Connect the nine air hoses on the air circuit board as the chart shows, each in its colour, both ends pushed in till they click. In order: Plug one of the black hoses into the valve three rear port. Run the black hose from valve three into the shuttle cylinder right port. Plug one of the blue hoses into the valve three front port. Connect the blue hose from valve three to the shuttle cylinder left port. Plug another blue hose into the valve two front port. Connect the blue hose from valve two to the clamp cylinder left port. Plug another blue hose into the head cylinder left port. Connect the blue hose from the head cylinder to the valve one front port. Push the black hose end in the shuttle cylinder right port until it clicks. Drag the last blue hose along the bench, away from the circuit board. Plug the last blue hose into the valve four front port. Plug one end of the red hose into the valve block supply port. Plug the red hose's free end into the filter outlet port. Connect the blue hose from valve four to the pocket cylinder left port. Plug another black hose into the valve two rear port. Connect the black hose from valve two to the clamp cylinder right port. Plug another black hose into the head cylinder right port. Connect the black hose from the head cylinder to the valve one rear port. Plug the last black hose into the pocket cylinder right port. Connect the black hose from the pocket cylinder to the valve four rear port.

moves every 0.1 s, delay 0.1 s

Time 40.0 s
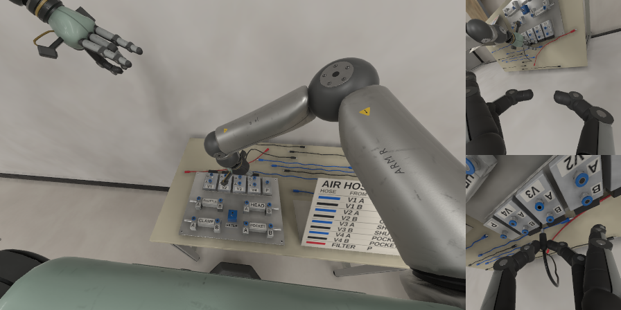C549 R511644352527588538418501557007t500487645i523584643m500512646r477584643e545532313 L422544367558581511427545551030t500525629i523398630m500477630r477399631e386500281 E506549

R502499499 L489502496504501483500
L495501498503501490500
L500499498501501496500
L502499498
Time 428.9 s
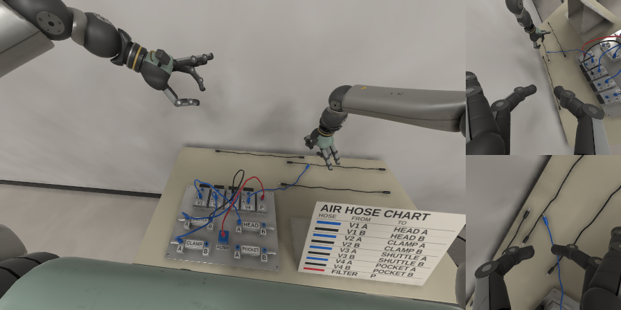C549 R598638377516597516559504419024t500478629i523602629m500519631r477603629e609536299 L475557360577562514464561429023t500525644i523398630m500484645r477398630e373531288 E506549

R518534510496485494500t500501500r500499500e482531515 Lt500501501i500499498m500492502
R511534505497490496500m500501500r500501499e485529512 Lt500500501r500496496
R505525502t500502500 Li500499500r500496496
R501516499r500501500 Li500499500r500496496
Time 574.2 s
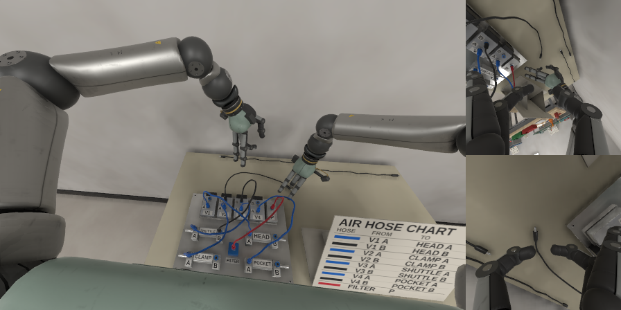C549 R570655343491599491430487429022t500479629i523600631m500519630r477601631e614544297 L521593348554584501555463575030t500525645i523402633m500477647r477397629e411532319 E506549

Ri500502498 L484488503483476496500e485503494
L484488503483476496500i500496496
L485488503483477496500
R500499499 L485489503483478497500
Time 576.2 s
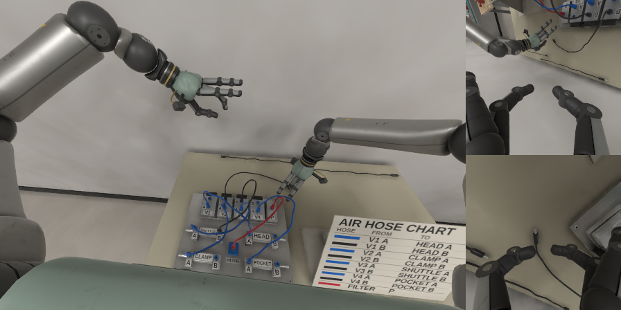C549 R570657344491599492430488429022t500479629i523603629m500519630r477601631e613546298 L488569356573568507432573511030t500525645i523397629m500477647r477397629e382543302 E506549

L485487503479479495500
L485488502479479494500
L485488502480479494500
L485488502480480495500
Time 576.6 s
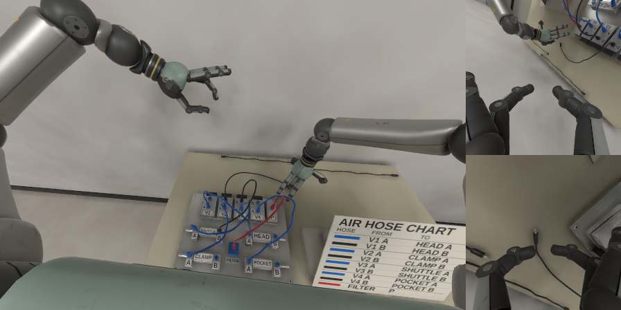C549 R570657344491599492430488429022t500479629i523603629m500519630r477601631e613546298 L482563358576564510442574467030t500525645i523397629m500477647r477397629e379544299 E506549

L486489501481482495500
L489491501485486496500
L493493501490490497500
L497496500495494498500
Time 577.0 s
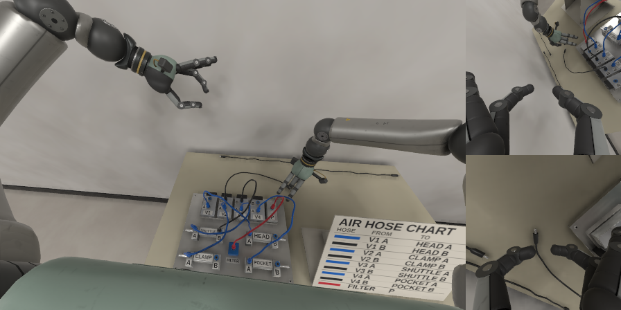C549 R570657344491599492430488429022t500479629i523603629m500519630r477601631e613546298 L476559360578562513459565437030t500525645i523397629m500477647r477397629e376545296 E506549

L499499499498498499500
hold
hold
L501499498
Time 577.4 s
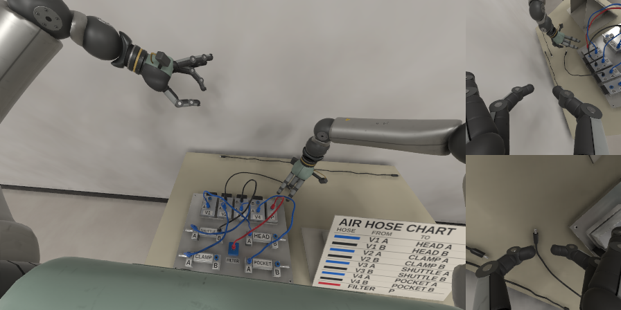C549 R570657344491599492430488429022t500479629i523603629m500519630r477601631e613546298 L475558360578561514465561429030t500525645i523397629m500477647r477397629e375546295 E506549

hold
hold
R502500499 L502499498
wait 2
L501499498
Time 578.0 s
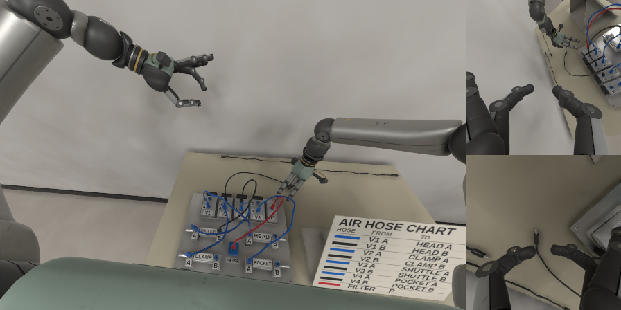C549 R570657344491599492430488429022t500479629i523603629m500519630r477601631e613546298 L475558360578561514465561429030t500525645i523397629m500477647r477397629e376546296 E506549

hold
R500499499500501500500
R500503500
R500509502500502500500
R499518505500503500500
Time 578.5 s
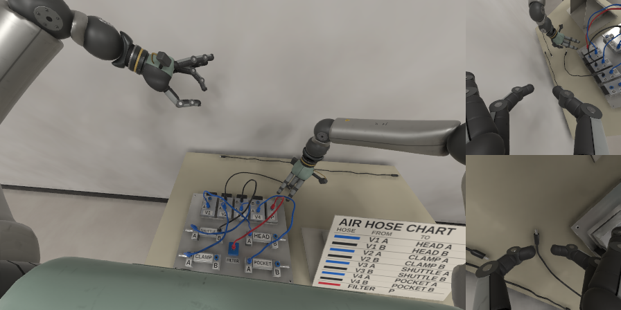C549 R570659344491599491430488430022t500479629i523603629m500519630r477601631e613546298 L475558360578561514465561429030t500525645i523397629m500477647r477397629e376546296 E506549

R499523507500504500500e488514510
R499524506500504500500e487513510
R500521504e490514507 Le500497500
R500517501501501500500
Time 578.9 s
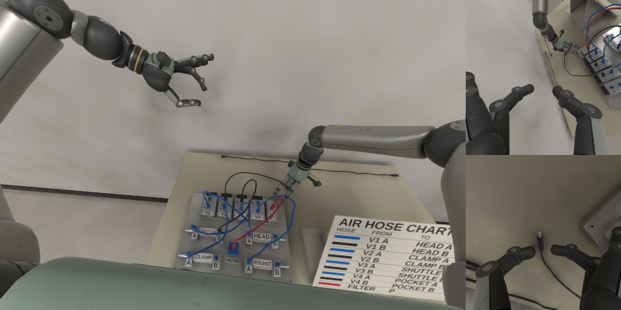C549 R570668347491599491426487434022t500479629i523603629m500519630r477601631e609551301 L475558360578561514465561429030t500525645i523397629m500477647r477397629e376545296 E506549

R500514499
R500510499
R500507499t500502500m500499500
R501504500t500505500m500496500
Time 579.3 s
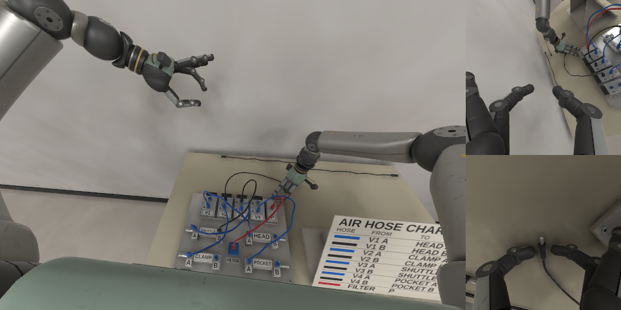C549 R570674347491599492426488434022t500479629i523603629m500519630r477601631e608556302 L475558360578561514465561429030t500525645i523397629m500477647r477397629e375545295 E506549

hold
R500501498m500495500
Rt500503500m500495500
Rt500502501
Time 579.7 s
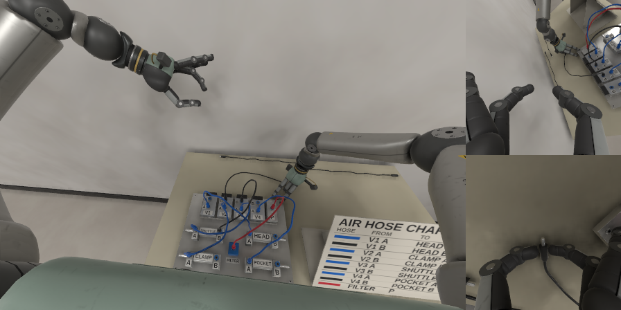C549 R570675348491599492426488434013t500484628i523603629m500514630r477601631e608557302 L475558360578561514465561429030t500525645i523397629m500477647r477397629e375545295 E506549

Rt500503501m500495501
Rt500498501m500499500
Rt500503498i500497502m500492495r500500499
Rt500509494i500494505m500483488r500497502
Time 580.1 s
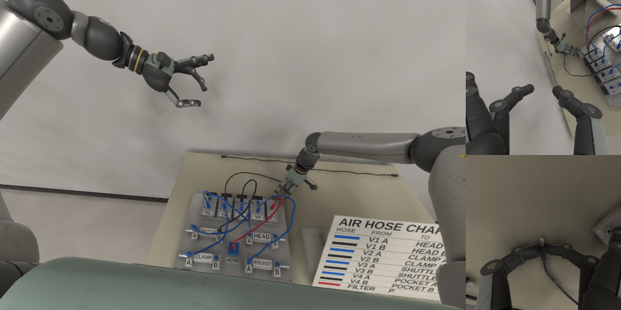C549 R570675348491599492426488434009t500485629i523603629m500512631r477601631e608557302 L475558360578561514465561429030t500525645i523397629m500477647r477397629e375545295 E506549

Rt500514491i500494505m500477483r500494505
Ri500494505m500480486r500494505
R500499499t500515492i500494505m500479486r500496503
R500498499t500514492i500494505r500496503
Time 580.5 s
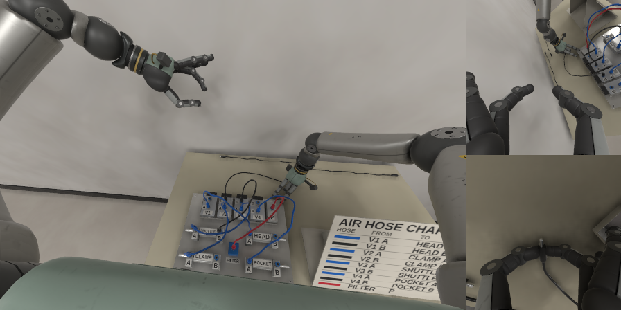C549 R570675347491599492426488434005t500486627i523598633m500509629r477593637e608557302 L475558360578561514465561429030t500525645i523397629m500477647r477397629e375545295 E506549

R501496500i500494505m500478485
R501491500i500494505
R500486499i500493505r500498501
R500477499
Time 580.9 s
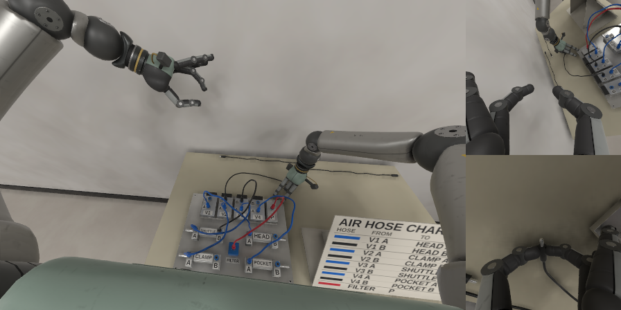C549 R570673348491599492426488434005t500487627i523593637m500510630r477590639e608556302 L475558360578561514465561429030t500525645i523397629m500477647r477397629e375545295 E506549

R499469499500500499500
R495461502502499497500r500497501
R489457504505498495500r500496502e497472501
R482454507509497493500r500495503e492470503
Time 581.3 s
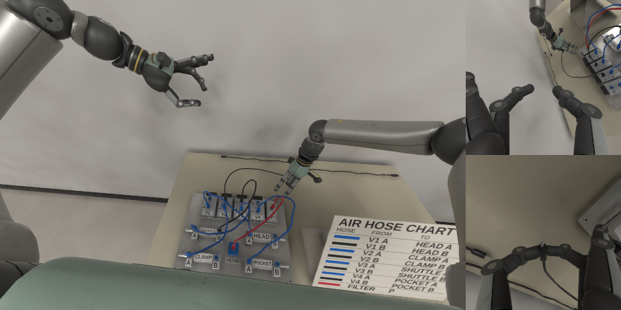C549 R568659348494600495426492433005t500487627i523586642m500510630r477587641e610549301 L475558360578561514465561429030t500525645i523397629m500477647r477397629e375545295 E506549

R476453510513496490500r500494503e485469506
R472453512515495489500
R470453513517494488500
R470453513519494488500r500497501
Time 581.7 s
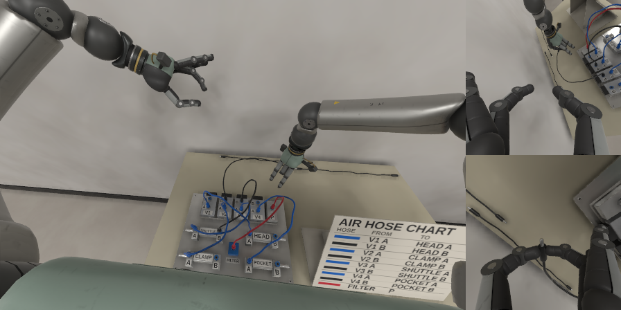C549 R558638354507599515431516429005t500487627i523586642m500510630r477581644e606535302 L475558360578561514465561429030t500525645i523397629m500477647r477397629e375545295 E506549

R471454512519494489500
R470453513520493490500e467470506
R470453513521493491500e463469504
R471453513522492492500e459461498
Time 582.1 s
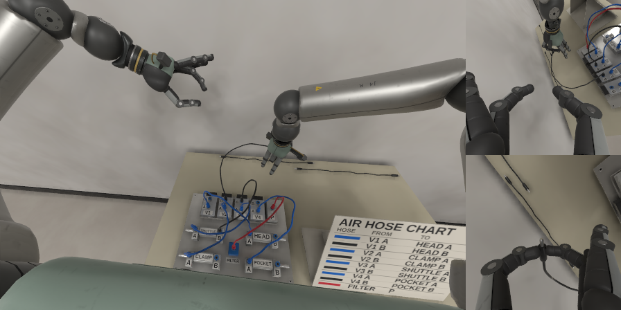C549 R545618360519588544443546433005t500487627i523586642m500510630r477578645e593522305 L475558360578561514465561429030t500525645i523397629m500477647r477397629e375545295 E506549

R472453513523491492500e459464496
R472454512523491493500e462471494
R472455513523490494500e460471490
R474455513523489495500e465474489
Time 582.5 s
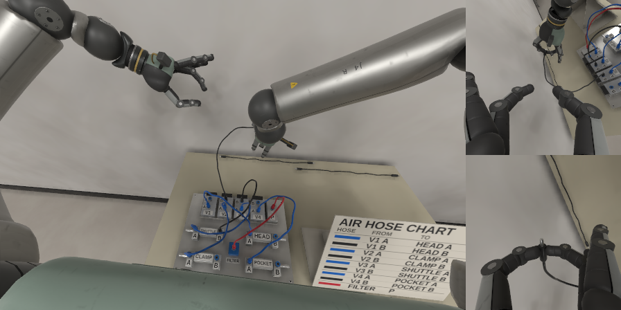C549 R532598367520565573457573446005t500487627i523586642m500510630r477578645e576507303 L475558360578561514465561429030t500525645i523397629m500477647r477397629e376545295 E506549

R473454513524488496500e473482492
R475458512522488496500e480490494
R478463511519489497500e487493495
R484471508515491498500
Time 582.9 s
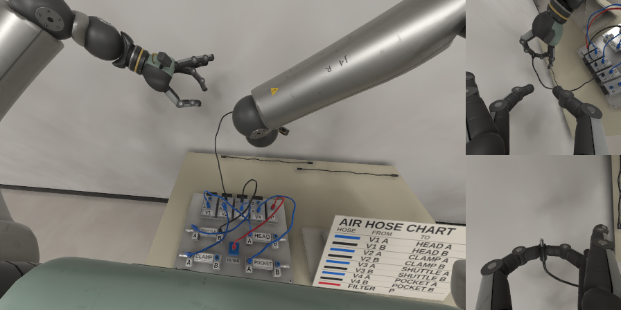C549 R520579373509537592470589467005t500487627i523586642m500510630r477578645e564498298 L475558360578561514465561429030t500525645i523397629m500477647r477397629e376545296 E506549

R490481504510494499500
R496491501505497499500
hold
hold
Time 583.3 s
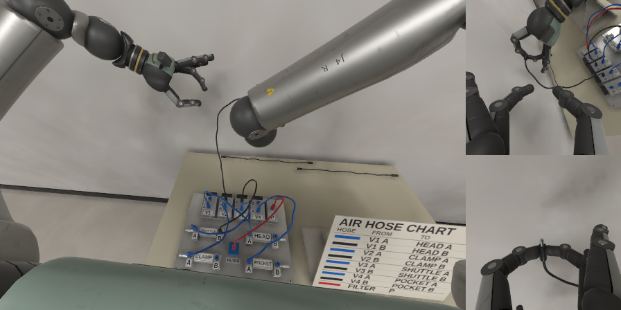C549 R515571375502525597473593476005t500487627i523586642m500510630r477578645e561496297 L475558360578561514465561429030t500525645i523397629m500477647r477397629e376545296 E506549

hold
hold
hold
R502500498
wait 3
B498501500
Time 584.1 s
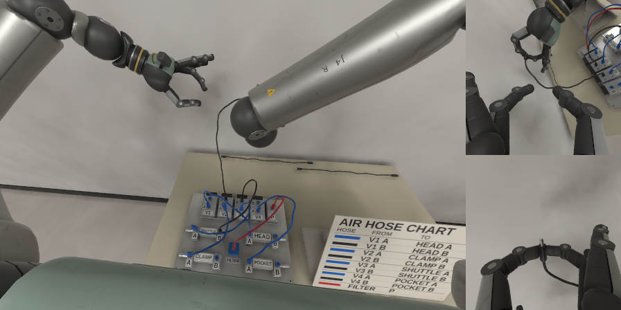C549 R516572375502525597473593476005t500487627i523586642m500510630r477578645e561496297 L475558360578561514465561429030t500525645i523397629m500477647r477397629e376545295 E506549

B492504500
B483508500
B473512500
B464516500
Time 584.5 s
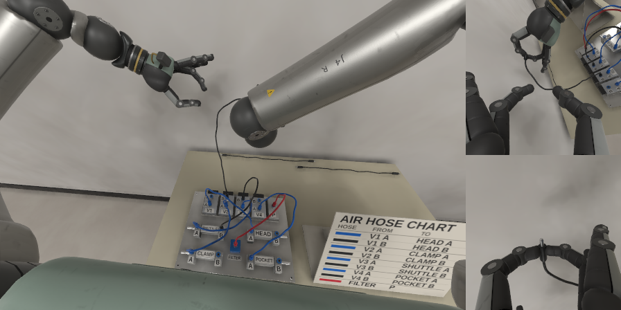C549 R515572374502525597473593476005t500487627i523586642m500510630r477578645e561496296 L475558359578561514465561429030t500525645i523397629m500477647r477397629e375545295 E506549

B456520500
B450523500
B444526500
B441527499
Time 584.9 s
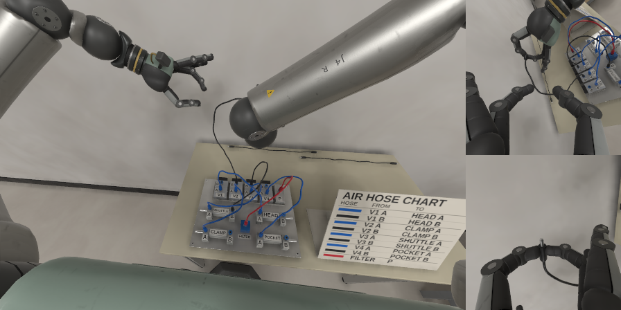C549 R515571375502525597473593476005t500487627i523586642m500510630r477578645e562496299 L475558359578561514465561429030t500525645i523397629m500477647r477397629e377545298 E506549

B439528499
B439528500
B440527500
B444526500
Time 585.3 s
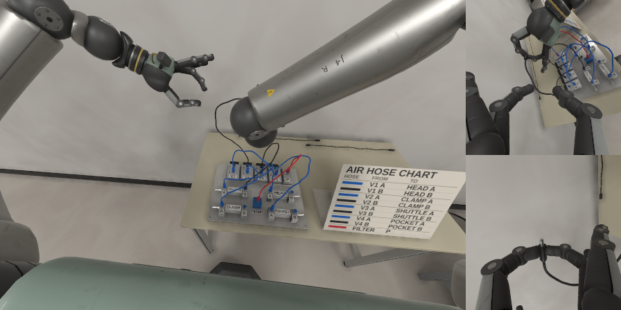C549 R516571375502525597473593476005t500487627i523586642m500510630r477578645e563496300 L475558360578561514465561429030t500525645i523397629m500477647r477397629e378545299 E506549

B447524500
B452522500
B459519500
B468515500
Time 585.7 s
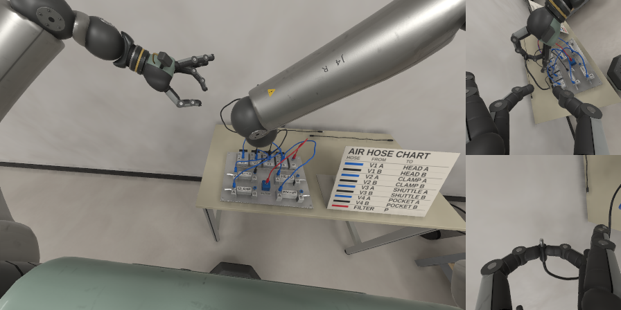C549 R516572376502525597473593476005t500487627i523587642m500510630r477578645e563496300 L476558360578561514465561429030t500525645i523397629m500477647r477397629e378545299 E506549

B476510500
B486506500
hold
hold
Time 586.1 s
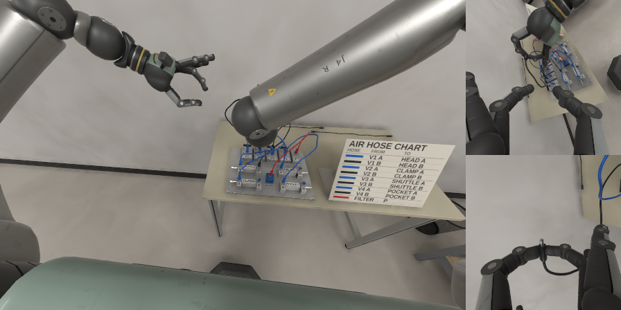C549 R516571376502525597473594477005t500487627i523587642m500510630r477578645e563497299 L476558361578561514465562429030t500525645i523397629m500477647r477397629e377545298 E506549

hold
hold
hold
hold
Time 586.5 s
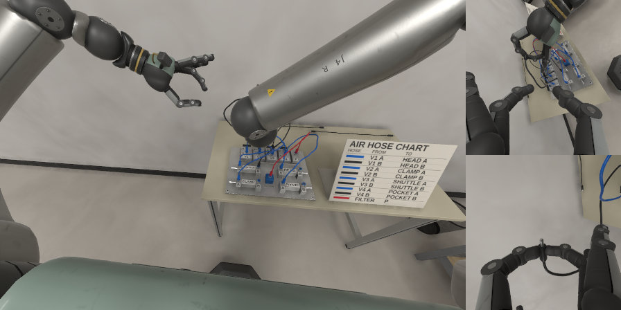C549 R516572375502525597473593476005t500487627i523587642m500510630r477578645e561496296 L475558360578561514465561429030t500525645i523397629m500477647r477397629e376545295 E506549

hold
hold
hold
hold
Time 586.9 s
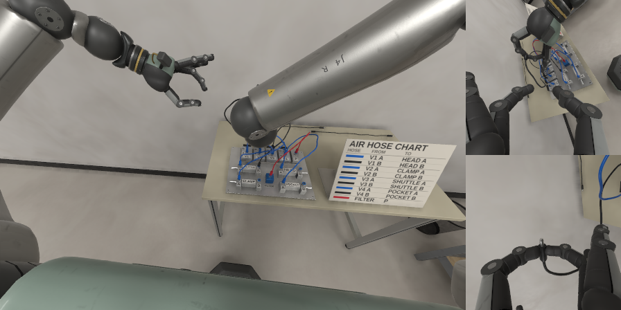C549 R516572375502525597473593476005t500487627i523587642m500510630r477578645e561496297 L476558360578561514465561429030t500525645i523397629m500477647r477397629e376545296 E506549

hold
hold
L503498499497499500500
L506498503493499499500
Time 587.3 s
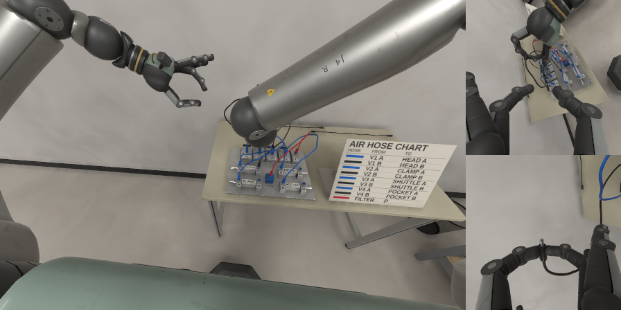C549 R516572375502525597473593476005t500487627i523587642m500510630r477578645e561496297 L475558360578561514465561429030t500525645i523397629m500477647r477397629e376545295 E506549

L512498508487498499500
L516499511481496499500e525489523
L520498513476495499500e529481524
L521496515475494500500e533474523
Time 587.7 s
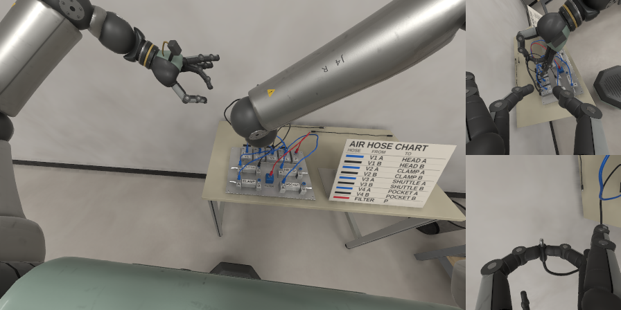C549 R516572375502525597473593476005t500487627i523587642m500510630r477578645e561496297 L480558364579561503469544415030t500525645i523397629m500477647r477397629e382542302 E506549

L522495515475493502500e539469523
L522496515475491504500e542469521
L522496515477490506500e543470517
L522497515479490506500e547471515
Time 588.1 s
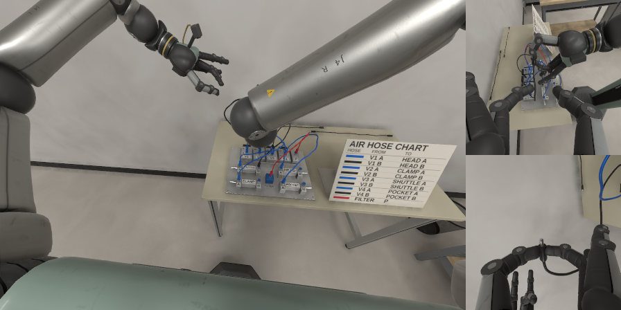C549 R516572375502525597473593476005t500487627i523587642m500510630r477578645e561496297 L489557371577563488479507402030t500525645i523397629m500477647r477397629e397530311 E506549

L523498513481490507500e547474512
L523501511484490507500e544482510
L524506506489492505500
L524513500494495503500
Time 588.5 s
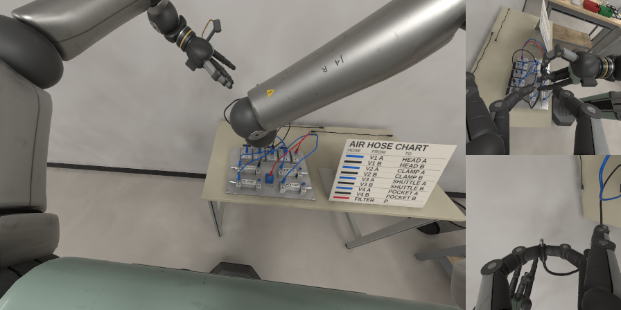C549 R516572375502525597473593476005t500487627i523587642m500510630r477578645e561496297 L498557377573566481494479402030t500525645i523397629m500477647r477397629e416519317 E506549

L522517496497497502500
L520516494
L515513494
L510508495
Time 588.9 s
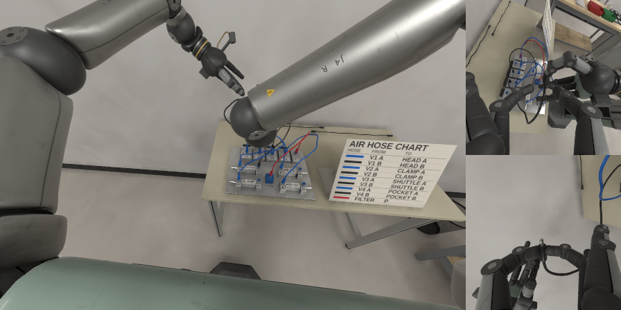C549 R516572375502525597473593476005t500487627i523587642m500510630r477578645e561496297 L507564376572567481498474403030t500525645i523397629m500477647r477397629e421524320 E506549

hold
hold
hold
L503503496
L506506495
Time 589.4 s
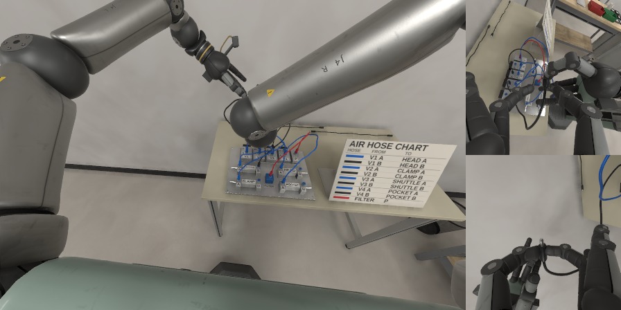C549 R516572375502525597473593476005t500487627i523587642m500510630r477578645e561496297 L509565376572567481498475403030t500525645i523397629m500477647r477397629e420526320 E506549

L509509494
L510509494
L509508495
L506504496
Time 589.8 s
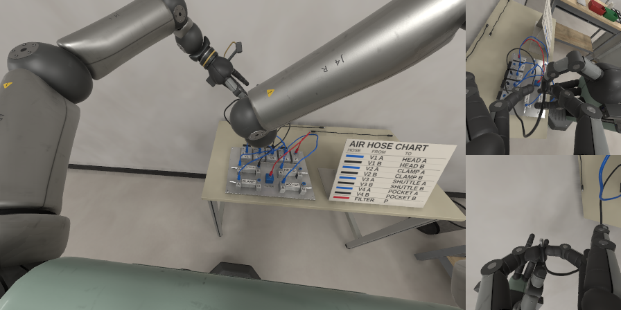C549 R516572375502525597473593476005t500487627i523587642m500510630r477578645e561496297 L512568374572567481498475403030t500525645i523397629m500477647r477397629e420529321 E506549

L503502496
hold
L501500498
Lt500499500m500502500
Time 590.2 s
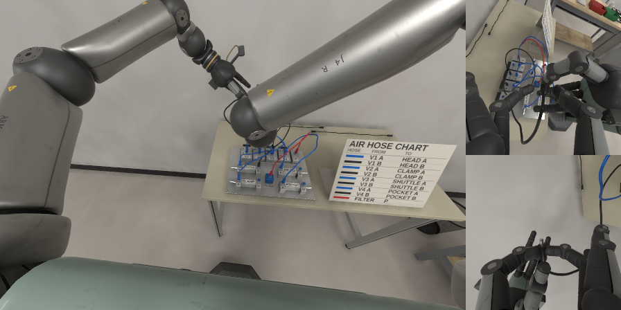C549 R516572375502525597473593476005t500487627i523587642m500510630r477578645e561496297 L513570373572567481498475403030t500525645i523397629m500477647r477397629e419531321 E506549

Lt500496500m500505500
Lm500505500
Lt500496500m500505500
Lt500496500m500505500
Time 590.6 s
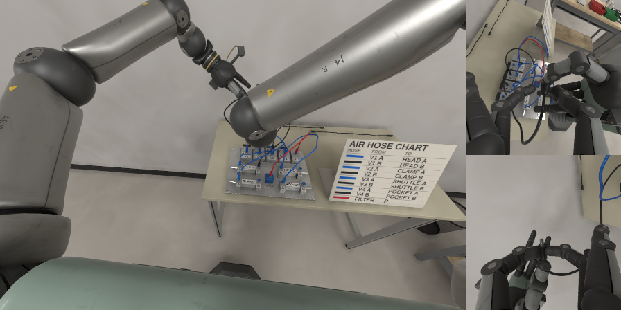C549 R516572375502525597473593476005t500487627i523587642m500510630r477578645e561496297 L514570374572566481498475403024t500522645i523397629m500480647r477397629e420531321 E506549

Lt500496500m500505500
Lt500496500m500505500
Lt500496500m500505500
Lt500496500m500505500
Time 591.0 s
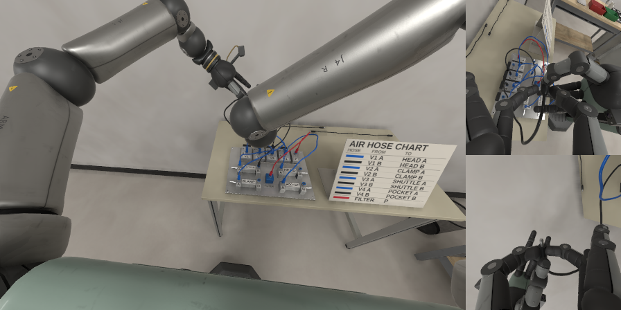C549 R516572375502525597473593476005t500487627i523587642m500510630r477578645e561496297 L514570373572566481498475403015t500518645i523397629m500485647r477397629e420531322 E506549

Lt500496500m500505500
Lt500501500m500503500
Lt500495498i500502502m500510496r500502501
Lt500488495i500506505m500519490r500505504
L501499498t500483492m500525486r500506505
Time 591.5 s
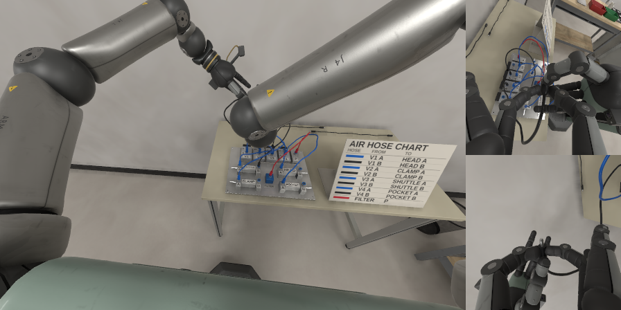C549 R516572375502525597473593476005t500487627i523587642m500510630r477578645e561496297 L513570374572567481498475403009t500516645i523397629m500490647r477399630e420531321 E506549

Li500506505r500506505
Lt500483493i500506505r500506505
Lt500484493i500506505r500506505
Li500507505r500507505
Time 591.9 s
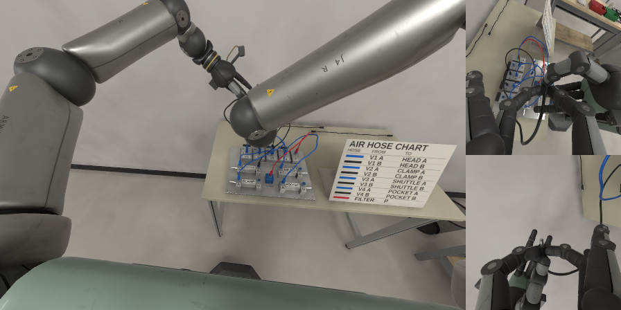C549 R516571375502525597473593476005t500487628i523587642m500509630r477578645e561496297 L514570373572567481498475403006t500515644i523405635m500491646r477405636e420531322 E506549

Li500507505r500507504
Rt500510494m500482488
Rt500504498i500501500m500493497 Li500505503r500505503
Rt500499500m500499500 Li500502501r500507504
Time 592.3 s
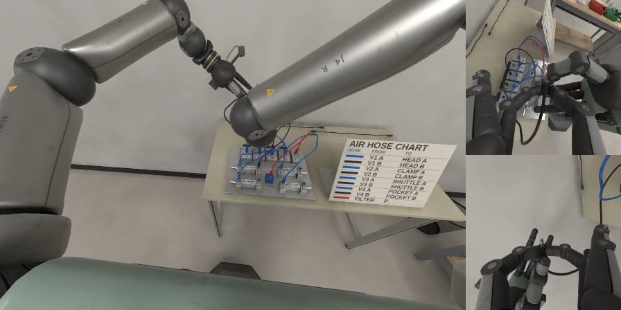C549 R516571375502525597473593476005t500487628i523587642m500509630r477578645e561496297 L514570374572567481498475403006t500515644i523412640m500491646r477413640e420531322 E506549

Rm500501500
Rt500499500 Li500502501
Rm500501499
Rt500497499m500503499
Rt500493500i500505497m500508500r500508496 Li500503501r500502500
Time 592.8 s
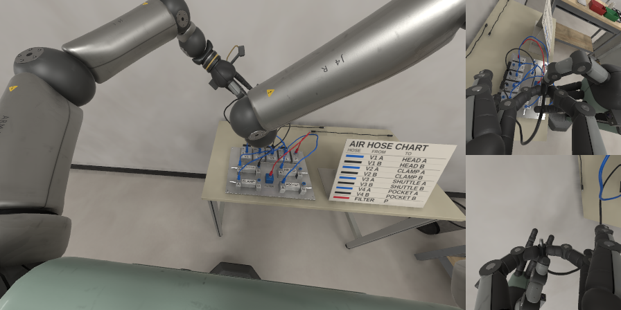C549 R516571375502525597473593476009t500485628i523587641m500511630r477578645e561496297 L514570374572567481498475403006t500515644i523415642m500491646r477419644e420531322 E506549

Rt500488502i500510493m500512501r500514492
Rt500489501i500510493m500510501r500514492
Rt500495501i500510492m500506500r500513491 Li500504502r500501501
Rt500499500i500505496m500502500r500511492
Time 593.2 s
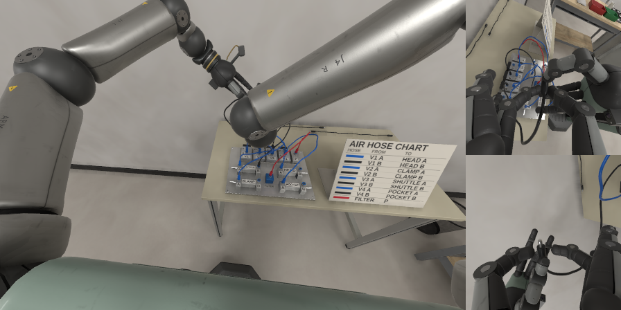C549 R516572375502525597473593476028t500476629i523595636m500521631r477589639e561496297 L514570374572566481498475403006t500515644i523418643m500491646r477421644e420531322 E506549

Ri500504496r500509494
Ri500503497r500507495
Ri500503497
Ri500503498
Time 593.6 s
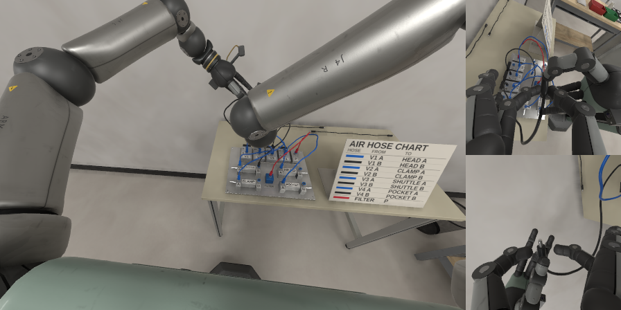C549 R516572375502525597473593476031t500475629i523599633m500523630r477601631e561496297 L514570374572566481498475403006t500515644i523421645m500491646r477422645e420531321 E506549

hold
R501499498i500504496
R502500498i500502498
R507501497
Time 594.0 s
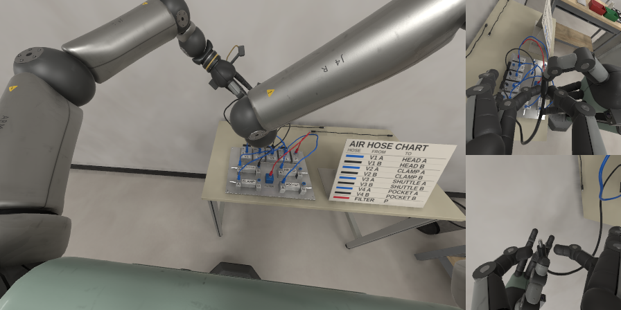C549 R516572375502525597473593476031t500475629i523601631m500523630r477602629e561496297 L514570374572566481498475403006t500515644i523421645m500491646r477422645e420531322 E506549

R513502495
R524502493
R535500492 L502499498501501501500
R545493492 L504499495502503502500
